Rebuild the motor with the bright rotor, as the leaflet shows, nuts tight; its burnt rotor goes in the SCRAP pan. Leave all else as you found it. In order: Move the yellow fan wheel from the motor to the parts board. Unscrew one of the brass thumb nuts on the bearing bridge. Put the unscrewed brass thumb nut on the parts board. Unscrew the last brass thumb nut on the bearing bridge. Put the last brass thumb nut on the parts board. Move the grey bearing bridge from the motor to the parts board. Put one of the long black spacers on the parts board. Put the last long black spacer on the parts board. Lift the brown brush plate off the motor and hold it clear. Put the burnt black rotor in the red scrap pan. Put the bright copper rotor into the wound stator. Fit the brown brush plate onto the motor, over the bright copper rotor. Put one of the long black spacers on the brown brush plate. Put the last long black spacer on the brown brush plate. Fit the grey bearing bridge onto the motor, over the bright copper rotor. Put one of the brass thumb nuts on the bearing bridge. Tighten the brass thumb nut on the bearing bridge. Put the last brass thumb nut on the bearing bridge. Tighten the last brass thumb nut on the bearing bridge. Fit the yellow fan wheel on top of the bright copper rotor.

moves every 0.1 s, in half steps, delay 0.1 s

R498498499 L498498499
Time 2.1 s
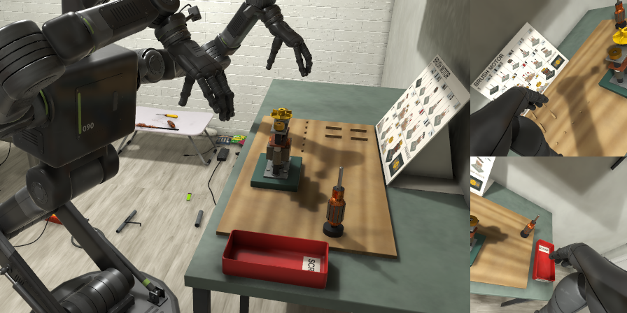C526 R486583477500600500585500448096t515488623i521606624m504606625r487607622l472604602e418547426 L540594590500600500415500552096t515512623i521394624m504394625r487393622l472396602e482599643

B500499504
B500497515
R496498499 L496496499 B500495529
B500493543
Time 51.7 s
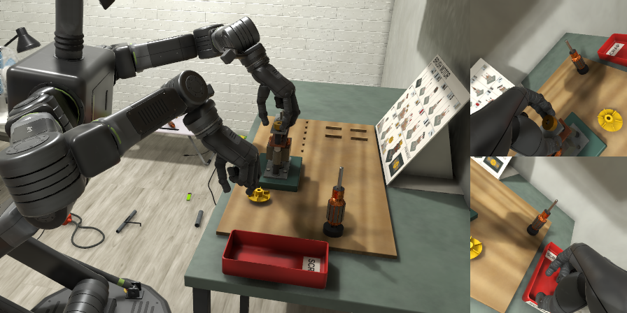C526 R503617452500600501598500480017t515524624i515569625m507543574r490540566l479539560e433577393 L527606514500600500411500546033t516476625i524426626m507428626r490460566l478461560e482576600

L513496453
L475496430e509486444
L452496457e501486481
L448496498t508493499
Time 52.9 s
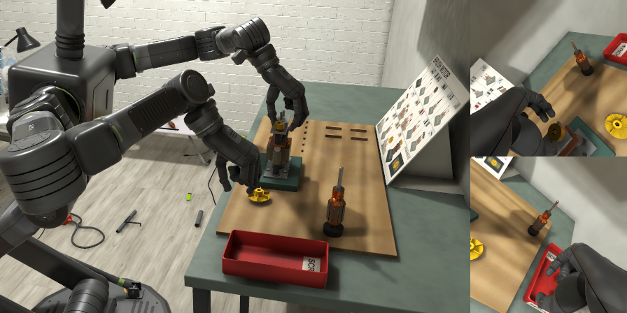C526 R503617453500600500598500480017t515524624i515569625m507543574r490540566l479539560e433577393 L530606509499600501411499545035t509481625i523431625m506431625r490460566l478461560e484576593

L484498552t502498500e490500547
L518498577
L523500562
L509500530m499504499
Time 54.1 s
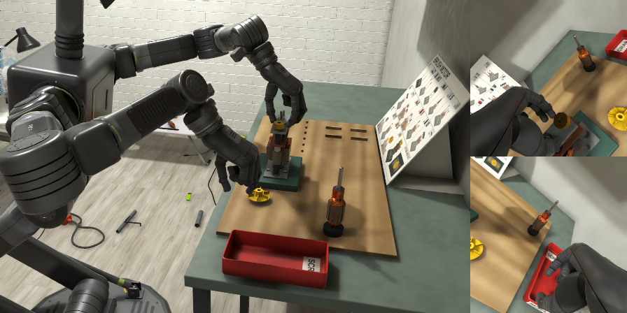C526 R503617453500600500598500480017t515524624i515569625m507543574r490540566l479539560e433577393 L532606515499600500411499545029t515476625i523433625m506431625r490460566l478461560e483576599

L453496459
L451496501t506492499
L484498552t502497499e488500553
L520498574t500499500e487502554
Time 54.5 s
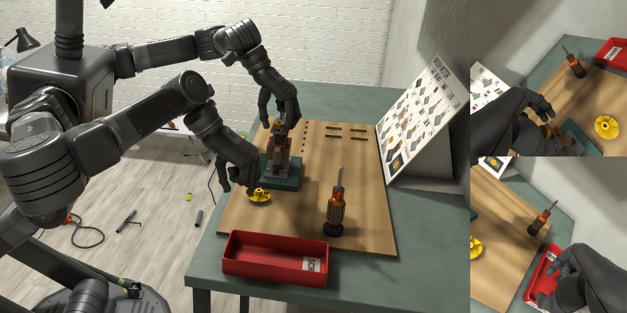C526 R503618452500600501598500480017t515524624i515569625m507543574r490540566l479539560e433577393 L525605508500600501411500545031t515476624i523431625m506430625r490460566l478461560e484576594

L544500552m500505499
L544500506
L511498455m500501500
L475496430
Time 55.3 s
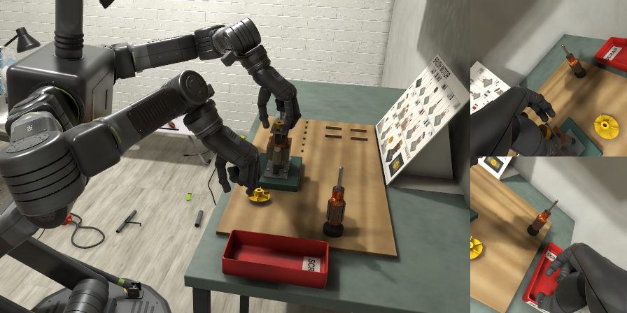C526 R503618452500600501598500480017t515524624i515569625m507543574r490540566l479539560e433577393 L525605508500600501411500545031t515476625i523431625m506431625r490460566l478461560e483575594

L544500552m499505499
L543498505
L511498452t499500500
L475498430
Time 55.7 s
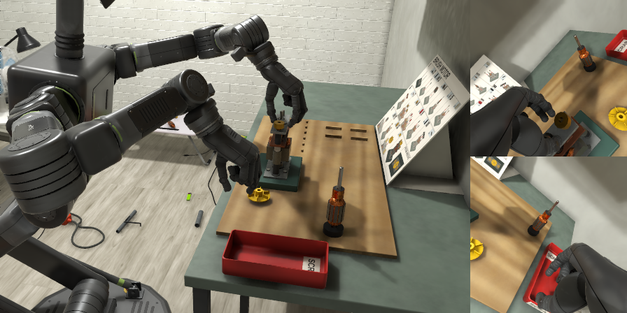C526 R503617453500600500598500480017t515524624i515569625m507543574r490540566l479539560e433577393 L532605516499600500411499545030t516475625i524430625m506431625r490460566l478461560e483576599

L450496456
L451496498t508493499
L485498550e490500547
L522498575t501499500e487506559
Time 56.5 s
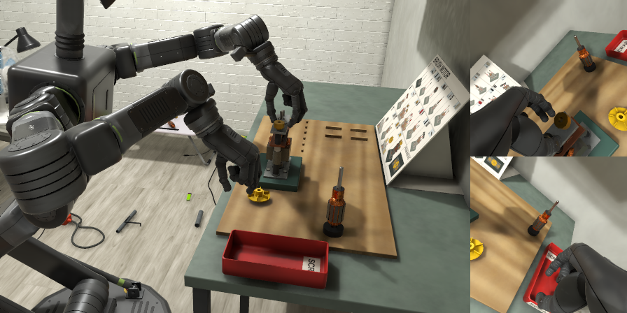C526 R503617453500600500598500480017t515524624i515569625m507543574r490540566l479539560e433577393 L532605516499600500411500545030t516475624i524430625m506431625r490460566l478461560e483576599

L452496457t502499500
L450496500t507493500
L485498550
L522498575t500499500
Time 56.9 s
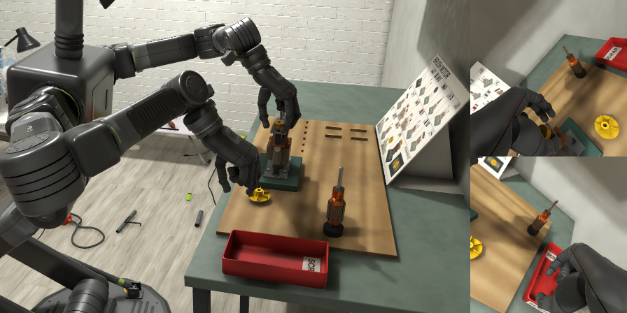C526 R503618452500600501598500480017t515524624i515569625m507543574r490540566l479539560e433577393 L524605509500600500411500546031t515476625i523431625m506429626r490460566l478461560e483575597

L546500553
L543500505
L511498452t500501500
L475496430
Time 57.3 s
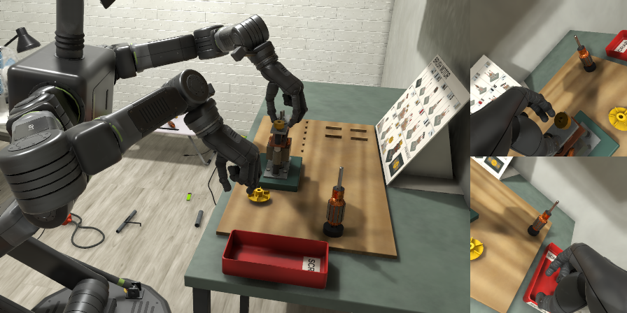C526 R503617453500600500598500480017t515524624i515569625m507543574r490540566l479539560e433577393 L532605516499600500411499545030t515475625i524430625m506431625r490460566l478461560e483577599

L452496457e501486481
L451496501t507493499
L484498552
L522498575t500499500
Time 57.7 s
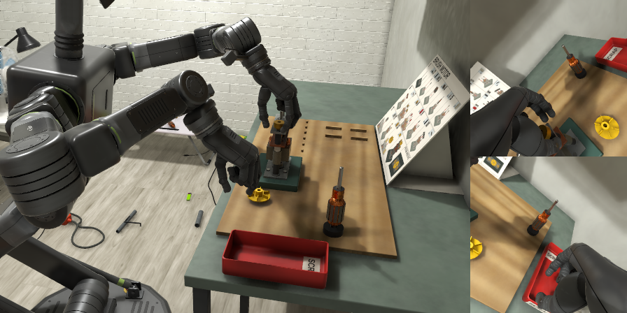C526 R503617452500600501598500480017t515524624i515569625m507543574r490540566l479539560e433577393 L525605508500600501411500545031t515477625i523431625m506431625r490460566l478461560e483574594

L546500550
L543500505
L511496452
L475496430
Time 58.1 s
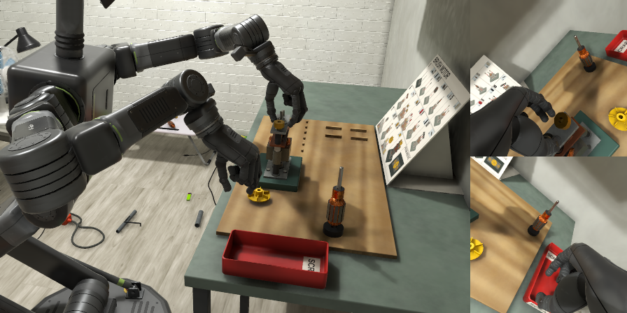C526 R503617453500600500598500480017t515524624i515569625m507543574r490540566l479539560e433577393 L532605516499600500411499545030t515476625i524430625m506431625r490460566l478461560e483576599

L452496457
L450498500t507493499e495492518
L484498552
L519498576t501499500
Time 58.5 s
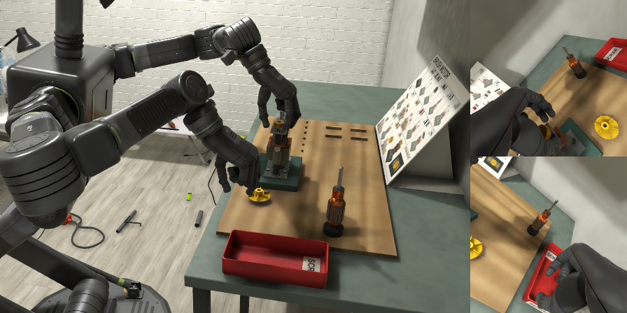C526 R503618452500600501598500480017t515524624i515569625m507543574r490540566l479539560e433577393 L525605508500600501411500545030t515476625i523431625m506431625r490460566l478461560e483575594

L523500562
L509500530
L497496505500500500500i500505499
L497496498
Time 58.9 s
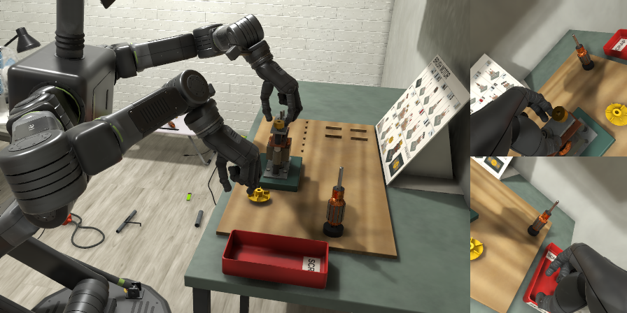C526 R503617453500600500598500480017t515524624i515569625m507543574r490540566l479539560e433577393 L528605518500600500411500545030t515475624i524430626m506431625r490460566l478461560e482576602

hold
Li500503500
hold
L504498498
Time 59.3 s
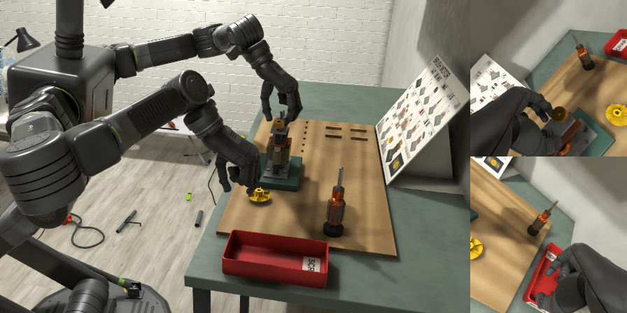C526 R503617453500600500598500480017t515524624i515569625m507543574r490540566l479539560e433577393 L528605518500600500411500545030t515475624i524431625m506431625r490460566l478461560e482576602

L525498485
L528498466
L500500440i500499500
L468498437i500498500
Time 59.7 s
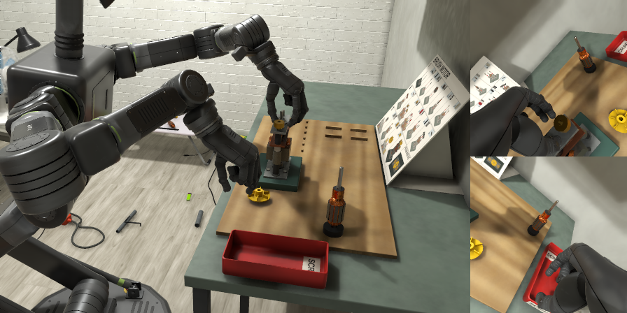C526 R503617453500600500598500480017t515524624i515569625m507543574r490540566l479539560e433577393 L532605513499600501411499545030t513477625i524433625m506431625r490460566l478461560e483576594

L448496467498500499500e500488490
L460496516t507493499
L496498563t501498500
L529498571
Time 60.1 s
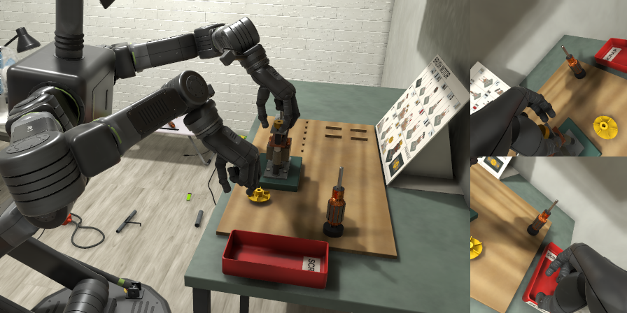C526 R503618452500600501598500480017t515524624i515569625m507543574r490540566l479539560e433577393 L524605509500600500411500545030t516475624i524431625m507429626r490460566l478461560e483575597

L548500543t499501500
L536498500
L497496472
L470496470
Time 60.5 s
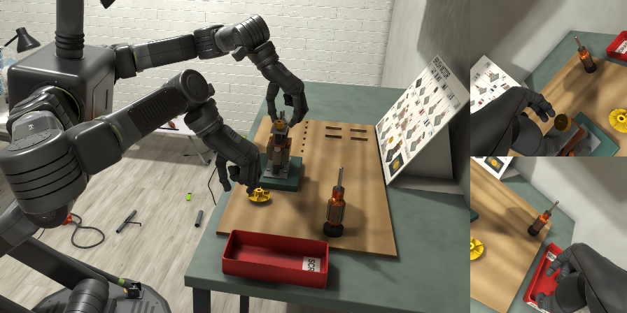C526 R504617453500600500598500480017t515524624i515569625m507543574r490540566l479539560e433577393 L532605515499600500411499545030t515476624i524431625m506431625r490460566l478461560e483576598

hold
L491498499t501499500
hold
Lt500496500i500505500m500504500
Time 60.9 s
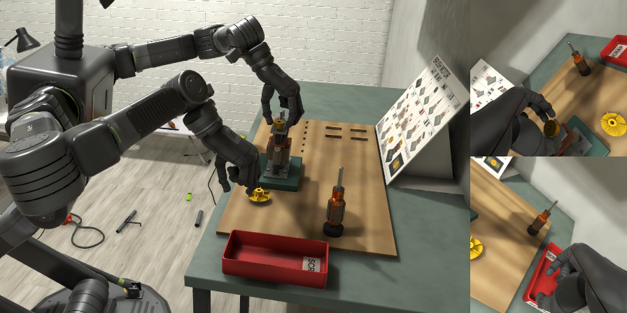C526 R503617453500600501598500480017t515524624i515569625m507543574r490540566l479539560e433577393 L528605511500600500411500545030t515476624i524431625m506431625r490460566l478461560e483576596

Lt500495500m500505500
Li500505500m500505500
Lt500501500i500505500m500505500
Lt500501500i500505500m500505500
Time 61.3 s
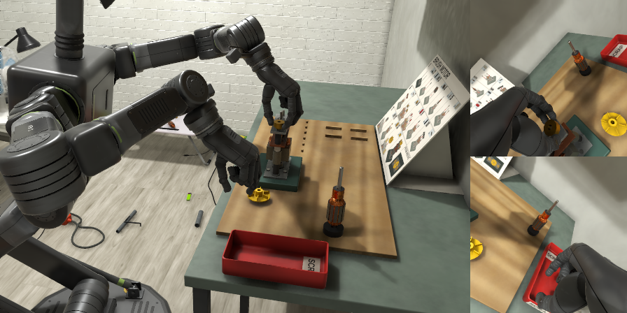C526 R503617453500600500598500480017t515524624i515569625m507543574r490540566l479539560e433577393 L528605511500600500411500545023t515473624i524436625m506435625r490460566l478461560e483576596

Li500506500m500500499
Lt500496499i500502499m500502499
Lt501490498i499503498m500504498r500500498l501500498
Lt501488497i499504498m500506498r500500497
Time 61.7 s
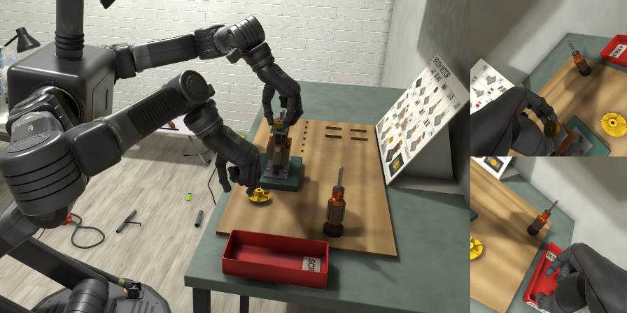C526 R503617453500600500598500480017t515524624i515569625m507543574r490540566l479539560e433577393 L528605511500600500411500545021t515473624i524439626m506436625r490460566l478461560e483576596

Lt501490498l501500497
Lr500500497l501500497
Lr500500497
Lr500500497l500500498
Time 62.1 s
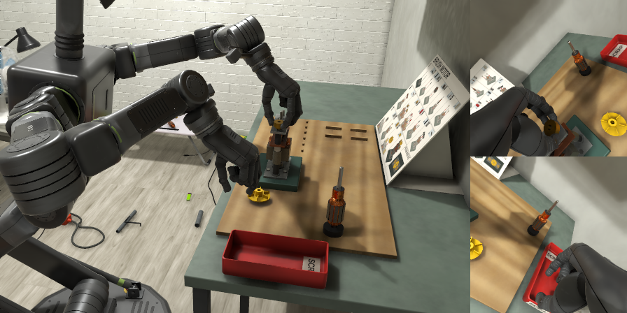C526 R503617453500600500598500480017t515524624i515569625m507543574r490540566l479539560e433577393 L528605511500600500411500545019t515472624i524439625m506437625r490460562l479461556e483576596

Lr500500497l500500498
hold
L498496503r500499497l500499498
L498490503
L497486501
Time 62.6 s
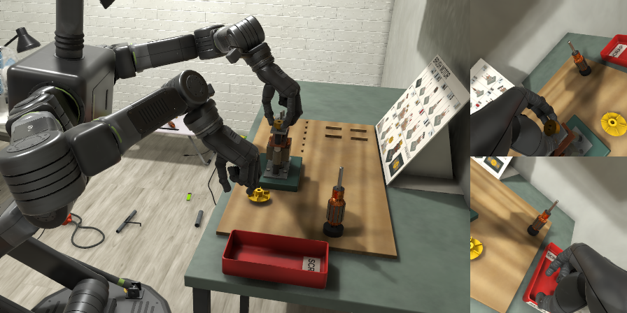C526 R503617453500600500598500480017t515524624i515569625m507543574r490540566l479539560e433577393 L528605511500600500411500545019t515472624i524439625m506437625r490459558l479460553e483576596

L497486501t501490498m500506498r499499498l500499498
Lt501488497i499506498m500507497
Lt501487496m500508497r500499499l500499499
Lt500491498i499504499m499506498r500498499
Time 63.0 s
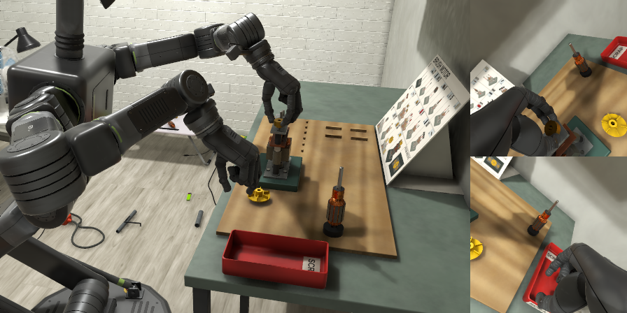C526 R503617453500600500598500480017t515524624i515569625m507543574r490540566l479539560e433577393 L528603511500600500411500545018t515472624i524440625m507437625r490458556l478459551e483575596

hold
hold
L498500503
L498500503
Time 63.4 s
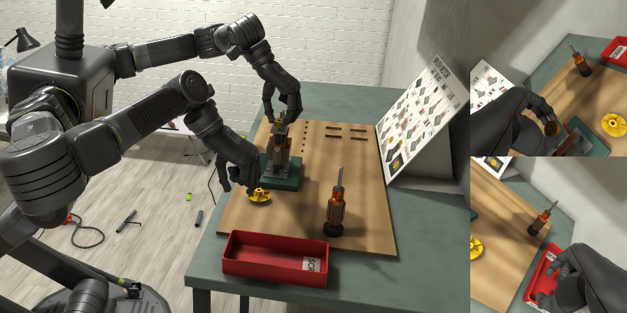C526 R503617453500600500598500480017t515524624i515569625m507543574r490540566l479539560e433577393 L528603511500600500411500545019t515472624i524440625m506437625r490457556l478459551e483575596

hold
hold
L499482502
L498464506
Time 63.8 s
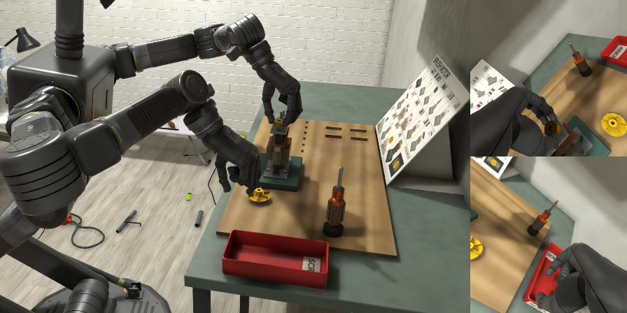C526 R503617453500600500598500480017t515524624i515569625m507543574r490540566l479539560e433577393 L528604511500600500411500545019t515472624i524440625m506437625r490457556l478459551e483575596

L498450528500496500500e490472515
L499450555500492500500
L501466583500488500500
L504486602498486499500t500489497
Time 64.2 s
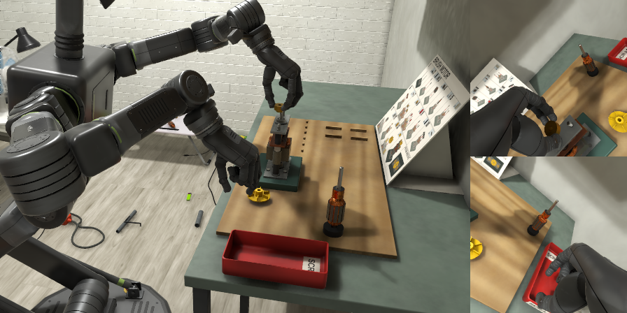C526 R503617453500600501598500480017t515524624i515569625m507543574r490540566l479539560e433577393 L529594519500600500409500541019t515472624i524440625m506437625r490457556l478459551e481571599

L505500610500484500500t500487496i499505498m500507497
L504508612500484500500t500486496i499506498e469514578
L502526600500484500500t499491498i499504499m500505498e465520576
L502550586500486500500e468528565
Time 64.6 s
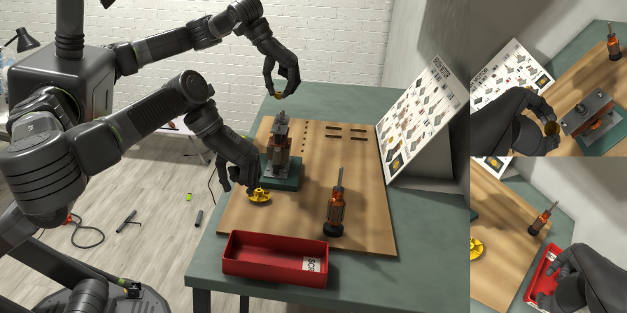C526 R503618453500600500598500480017t515524624i515569625m507543574r490540566l479539560e433577393 L530595541500600500405500531018t515472624i524440625m506437625r490457556l478459551e476573615

L501576566500490500500
L501594549502494501500i500503499
L501602537502496501500
L501600534500496500500
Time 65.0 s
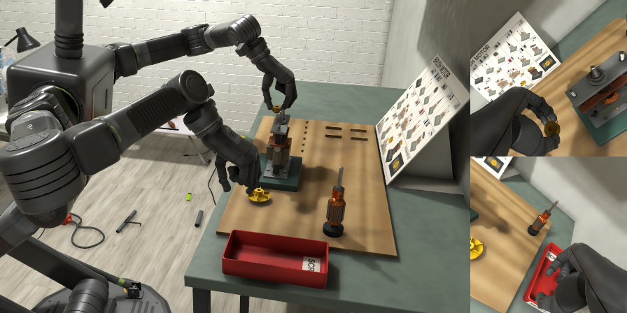C526 R503617453500600500598500480017t515524624i515569625m507543574r490540566l479539560e433577393 L531613554500600500403500524019t514472624i524440625m506437625r490457556l478459551e470581627

L499600533500494500500
L499598530500494500500e481542524
L499584523e484534516
L499570516e488530511
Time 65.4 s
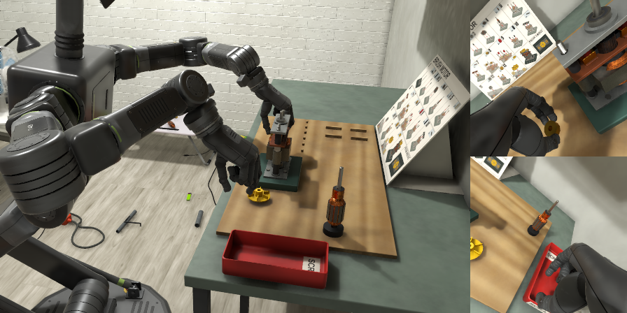C526 R503617453500600500598500480017t515524624i515569625m507543574r490540566l479539560e433577393 L531634561499600500402499520019t514472624i524440625m506437625r490457556l478459551e466592633

L498548506t501490497m500506498e495522504
L498530503t501492498m500505498e499514502
L499512502t500497500i500501500m500502500
Lt500501500i500499500m500499500
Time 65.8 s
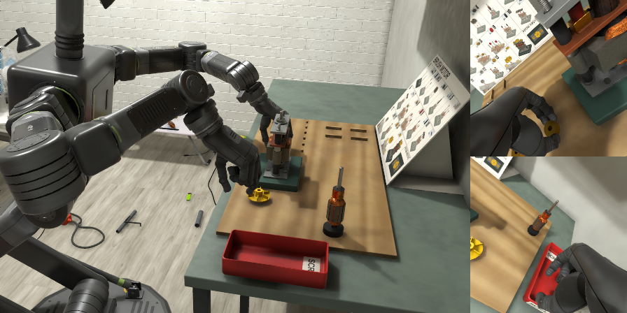C526 R503617453500600500598500480017t515524624i515569625m507543574r490540566l479539560e433577393 L531643562500600500402500521019t515472624i524440625m506437625r490457556l478459551e465596635

Lt500501500i500498500m500498500
Lt500502500i500498500m500498500
Lt500502500i500497500m500497500
Lt500505500i500493500m500494500r500501501l500501501
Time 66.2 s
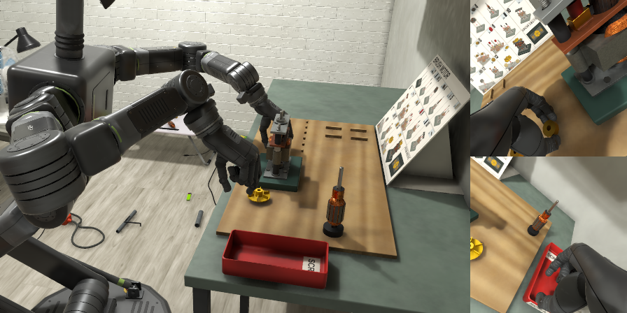C526 R503617453500600500598500480017t515524624i515569625m507543574r490540566l479539560e433577393 L532644562500600500402500521023t514474624i524438625m506435626r490457556l478459551e465597635

Lt500505500i500490500m500493500r500501502l500501504
Lr500502506l500501503
Lt501501500r500501504l501501506
Lr500501506l501501504
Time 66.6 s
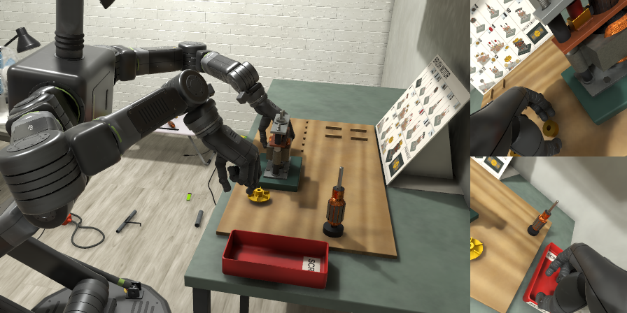C526 R503617453500600500598500480017t515524624i515569625m507543574r490540566l479539560e433577393 L531644562500600500402500520036t514479624i524428625m506428626r490459560l478460554e465597635

Lr500501505l501501504
Lr500501503
Lm501500500r500500502
Lr500500501
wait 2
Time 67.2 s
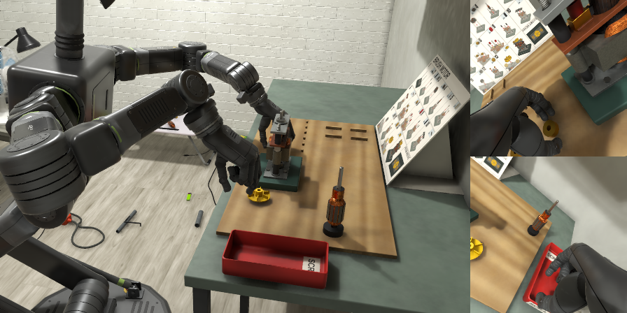C526 R503617453500600500598500480017t515524624i515569625m507543574r490540566l479539560e433577393 L531644562500600500402500520036t515479624i524428625m507428626r490460566l479461559e465597635

hold
hold
L498496499
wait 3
L499482502
L498464499t500503500i500497500m500497500
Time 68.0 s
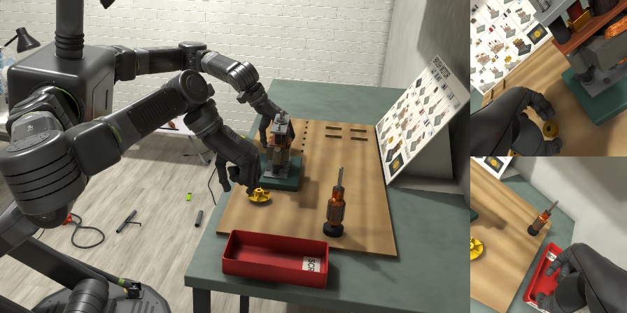C526 R503617453500600500598500480017t515524624i515569625m507543574r490540566l479539560e433577393 L531644562500600500402500520036t515479624i524428625m507428626r490460566l479461559e465597634

L498436492t500507500i500493500m500493500
L498416484
L499402477
L499398470499500497500e520448475
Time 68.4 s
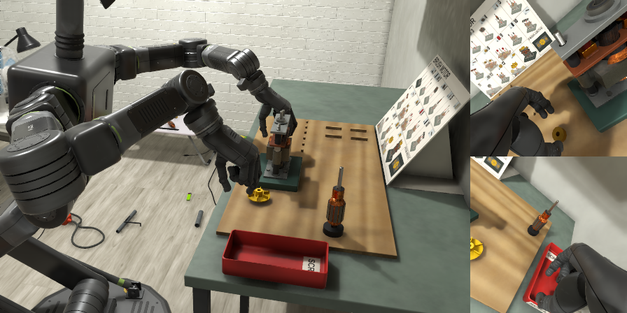C526 R503617453500600500598500480017t515524624i515569625m507543574r490540566l479539560e433577393 L532632560500600500402500520047t515484624i524422625m507422626r490460566l479461559e466592633

L498394467
L496396466
L497398462
L498404453
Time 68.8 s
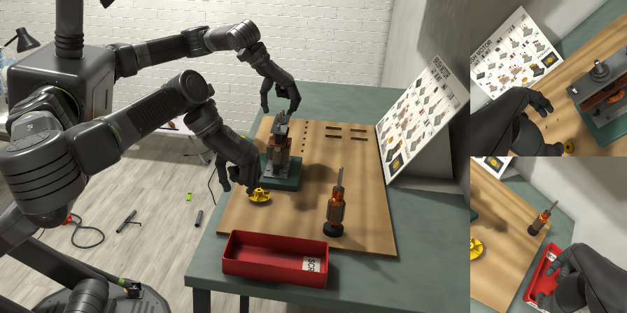C526 R503617453500600500598500480017t515524624i515569625m507543574r490540566l479539560e433577393 L532610554501600500402501520050t515486624i524421625m507421626r490460566l479461559e470581627

L497430433
L497456411499498497500e532460425
L498482404
L497498411499500497500
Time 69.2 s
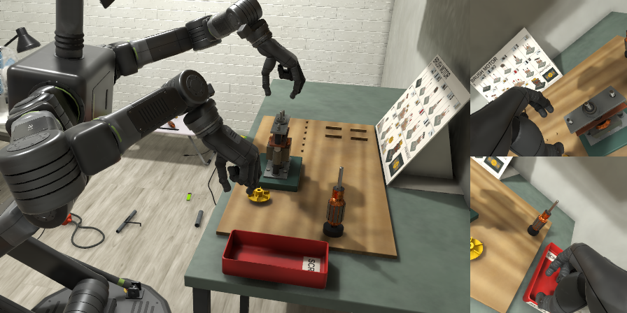C526 R503617453500600500598500480017t515524624i515569625m507543574r490540566l479539560e433577393 L531595539501600500402501520050t515486624i524421625m507421626r490460566l479461559e476572614

L498508436
L498510460
L497506483
hold
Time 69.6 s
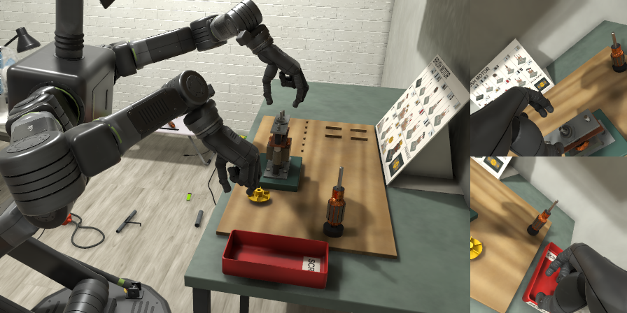C526 R503617453500600500598500480017t515524624i515569625m507543574r490540566l479539560e433577393 L531596524502600500402502520050t515486624i524421625m507421626r490460566l479461559e480571602

hold
hold
L498514503
L498532503499500497500
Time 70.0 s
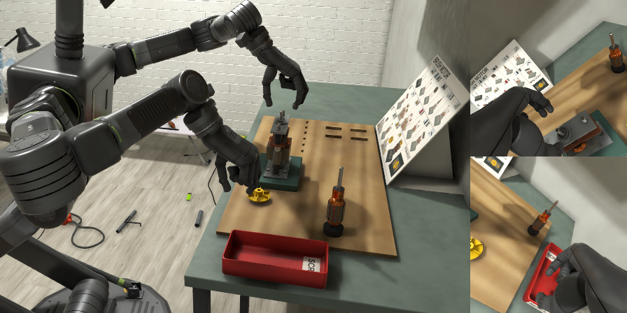C526 R503617453500600500598500480017t515524624i515569625m507543574r490540566l479539560e433577393 L531597524502600500402502520050t515486624i524421625m507421626r490460566l479461559e481571602

L499546504
L498550503e503522507
L498544503
L499528502
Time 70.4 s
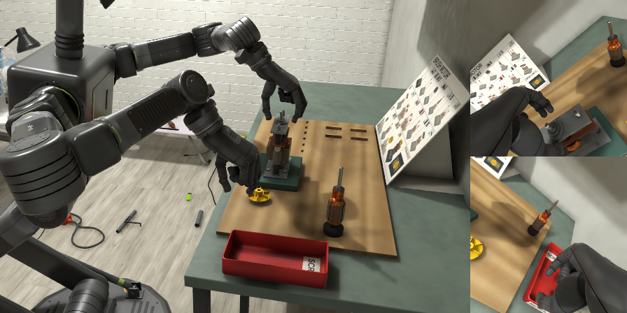C526 R503617453500600500598500480017t515524624i515569625m507543574r490540566l479539560e433577393 L531607524503600500402503520050t515486624i524421625m507421626r490460566l479461559e481575603

L497512501
L496502502
hold
Lt500496500i500503500m500503500
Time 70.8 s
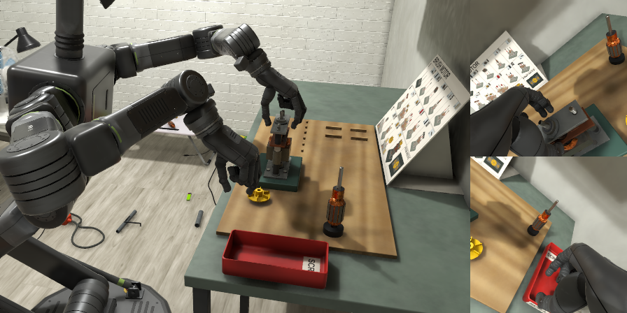C526 R503617453500600500598500480017t515524624i515569625m507543574r490540566l479539560e433577393 L531610524503600499402504520050t515486624i524421625m507421626r490460566l479461559e481577604

Lt500494500i500505500m500506500
L499498502t500494500i500505500
Lt500495500i500505500m500506500
Lt500496500i500505500m500506500
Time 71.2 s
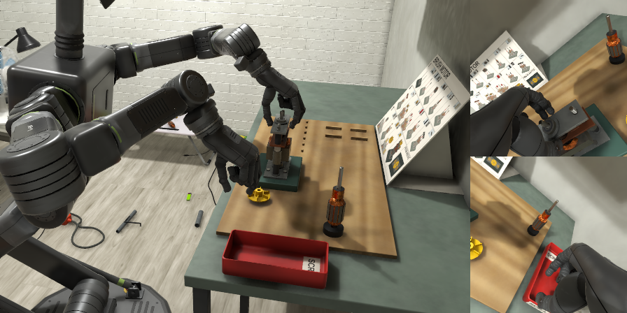C526 R503617453500600500598500480017t515524624i515569625m507543574r490540566l479539560e433577393 L531610524503600499402503520039t515480624i524426625m507426626r490460566l479461559e481577604

Lt500499500i500505500m500506500
Lt500501500i500505500m500501500
Lt500494499i499501500m499503499
Lt501483497i499504499m499506498r500500498l500499498
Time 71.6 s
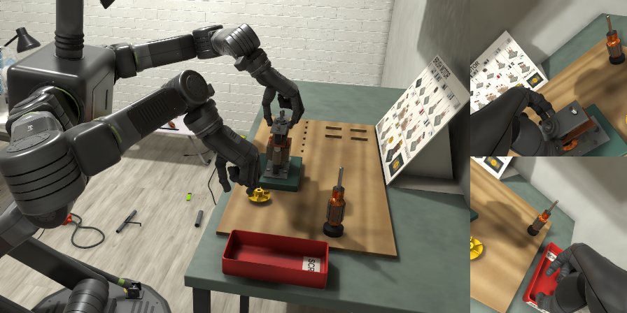C526 R503617453500600500598500480017t515524624i515569625m507543574r490540566l479539560e433577393 L531610524503600499402503520036t515481625i524430626m507430626r490460566l479461559e481577604

Lt502475494i499508498m499510496r500500497l501500497
Lt502476493i499510497m500511495l501500497
Lt502476493i499512497m500513495r500500497l501500498
Lr500500497l500500498
Ll500500498
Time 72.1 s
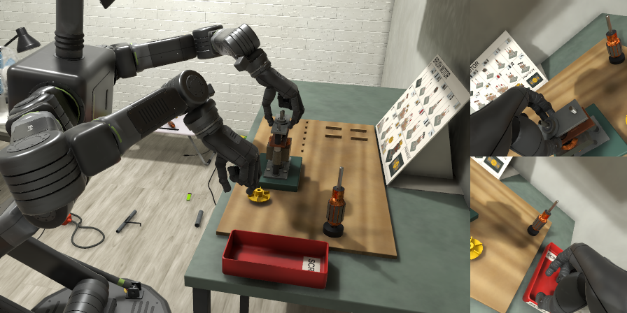C526 R503617453500600500598500480017t515524624i515569625m507543574r490540566l479539560e433577393 L531610524503600499402503520032t515477624i524430625m506430625r490460562l479461556e481577604

Lr500500497l500500498
hold
Lr500499497l500499498
R502494508t500503500i500498500 L499488502
R505488521t500507499i501493499m500500499r500500498l500500499 L499474502
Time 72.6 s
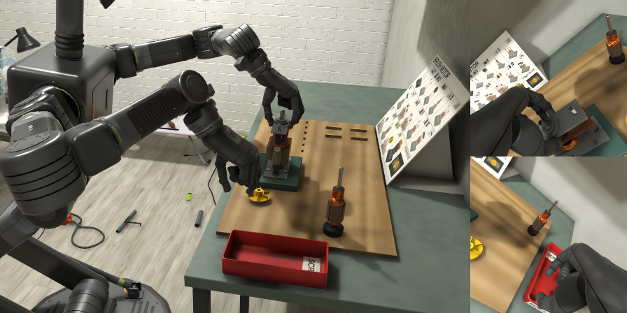C526 R503617453500600500598500480017t515524624i515569625m507543574r490540566l479539560e433577393 L531610524503600499402503520032t515477624i524430625m507430625r490460559l479460553e481577604

R512480539t500502500i500498500m500501501r500500499l500501500 L498454503m499513496r499499499l500499499
R521472558t500498500i500501500l501500500 L498434503
R529464575r500500501l500500501 L498430521
R532458585 L498444552r500499499l500499499e483476532
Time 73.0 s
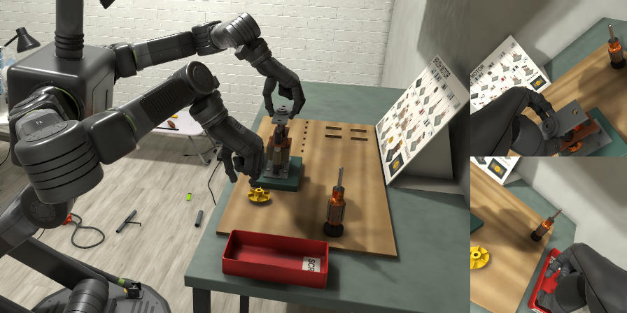C526 R507613462500600500598500480014t515527624i515567625m507544574r490540565l479539559e445572400 L531600524503600499402504520032t515478624i524430625m506430625r490459557l478459552e480572603

R531456589 L501464583e474488560
R532456592 L501484602
R533458590 L500504607500498500500
R533458587e551460578 L500516604
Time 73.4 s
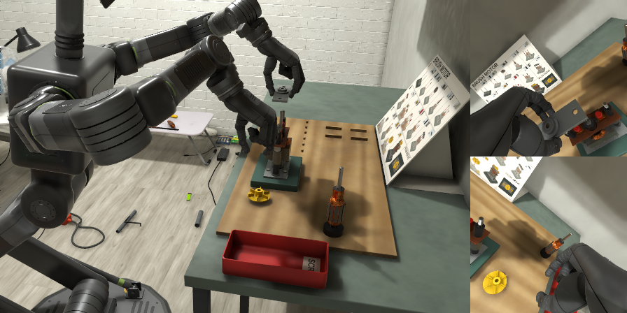C526 R514606478500600500598500480016t515525624i515568625m507544574r490540566l478539560e456565411 L532594539504600499402504520032t515478624i524430625m506430625r490458556l478458551e476571614

R534456586 L502536593
R534456586 L499558579
R532468585 L500582560
R531484582 L500592546
